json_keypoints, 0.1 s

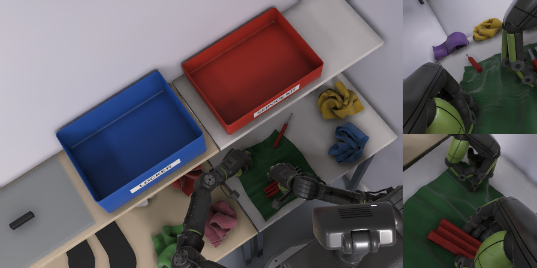R 370 -59 18, 0 5 -100, 100 3 0, 35, tips 15 21 124, 21 71 126, 4 72 125, -13 72 122, -28 74 109. L 487 -25 11, -8 -46 -89, -34 85 -41, 0, tips 21 -44 80, 17 -48 125, 7 -44 75, -10 -40 66, -22 -38 60. Base. Camera -57 321 1932, 36 -13 -92, -55 -83 -10
{"right": {"points": [370.2, -64.3, 137.9, 342.4, -59.6, 18.0, 397.9, -58.0, 18.1], "thumb": [14.8, 21.2, 124.3], "index": [21.2, 71.4, 125.6], "middle": [4.3, 72.0, 125.0], "ring": [-12.7, 72.4, 121.8], "little": [-28.0, 73.6, 109.1]}, "left": {"points": [496.2, 30.1, 117.1, 483.2, -16.2, 6.7, 490.0, -33.2, 14.8], "thumb": [21.0, -44.1, 80.4], "index": [17.2, -47.8, 124.5], "middle": [6.5, -44.0, 74.6], "ring": [-10.2, -40.0, 66.0], "little": [-22.2, -38.4, 60.0]}, "base": [0.0, 0.0, 0.000]}

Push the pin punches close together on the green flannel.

{"right": {"points": [370.3, -64.4, 137.6, 338.8, -59.7, 17.7, 401.5, -58.0, 17.7], "thumb": [14.8, 16.7, 124.3], "index": [20.2, 75.9, 124.6], "middle": [4.3, 76.0, 125.0], "ring": [-12.7, 76.4, 121.8], "little": [-28.0, 78.6, 109.1]}, "left": {"points": [495.6, 30.8, 115.1, 482.4, -15.0, 4.5, 489.2, -32.0, 12.6], "thumb": [21.5, -43.9, 80.4], "index": [17.1, -47.8, 124.7], "middle": [5.7, -43.2, 75.4], "ring": [-10.2, -40.0, 65.9], "little": [-22.1, -38.4, 59.9]}, "base": [0.0, -0.1, 0.000]}
